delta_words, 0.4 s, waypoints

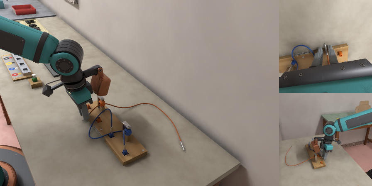R -152 535 664, 15 98 10, -57 0 82, 18. Camera 566, 4 55 84, 100 -7 0

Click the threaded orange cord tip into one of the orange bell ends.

R right 14 down 1 away 10 tipnear 1 tipleft 2
